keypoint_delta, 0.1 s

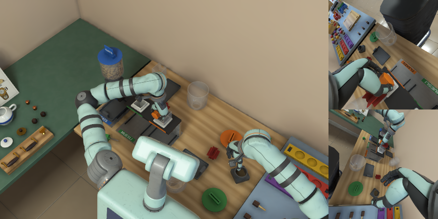R 234 1076 575, 7 97 -22, -30 23 93, 46, tips 13 10 104, 18 69 105, 3 69 105. L -43 1238 892, -34 89 31, -69 -46 56, 16, tips 13 -20 104, 13 -61 105, 5 -38 53. Base. Camera 1478, -1 80 60, 100 1 0

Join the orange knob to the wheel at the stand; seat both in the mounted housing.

R500500500t500500500i500500500m500499500 L501504500510506491489492508t504462482i506538482m500500500 B500500500
